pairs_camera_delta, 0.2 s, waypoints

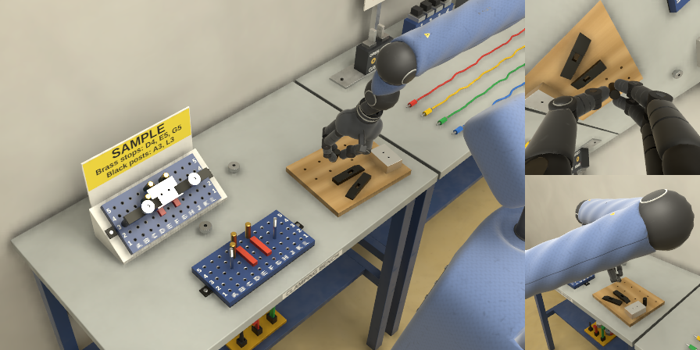R 192 -59 1759, -27 46 84, -96 -22 -19, 5, tips 0 -15 176, 15 12 178, -15 11 177. Base. Camera 2155, 1 -72 -70

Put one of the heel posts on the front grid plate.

position x=-37 y=+34 z=-38 rotation rx=-1.1 ry=-2.1 rz=+2.1 grip=-5 thumb thumb_x=+0 thumb_y=+7 thumb_z=-3 index index_x=+0 index_y=-7 index_z=-3 middle middle_x=+0 middle_y=-4 middle_z=-2 | base forward=+0 left=+0 turn_left=+0.0
